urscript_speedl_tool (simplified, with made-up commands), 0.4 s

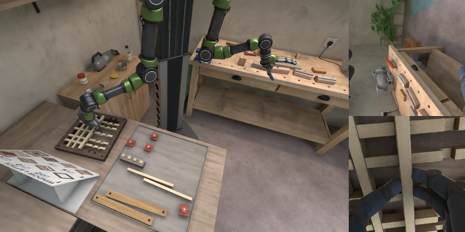R -471 835 626, 8 100 -2, 97 -8 -21, 7, tips 0 -13 144, 12 12 146, -12 11 146. L 711 565 904, 87 42 -27, -40 91 12, 126, tips 0 75 145, 12 -74 147, -12 -74 147. Base. Camera 882, 3 75 66, 100 -4 0

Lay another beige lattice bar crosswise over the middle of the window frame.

right: speedl(in_tool([0.002, -0.003, 0.022, 0.00, 0.00, 0.00]), a=5)
right: rq_move(255)
right: set_thumb([0.000, 0.000, 0.000])
right: set_index([0.000, 0.000, 0.000])
right: set_middle([0.000, 0.000, 0.000])
left: speedl(in_tool([0.000, 0.000, 0.000, 0.00, 0.00, 0.00]), a=5)
left: rq_move(0)
left: set_thumb([0.000, 0.000, 0.000])
left: set_index([0.000, 0.000, 0.000])
left: set_middle([0.000, 0.000, 0.000])
set_base([0.000, 0.000, 0.000])
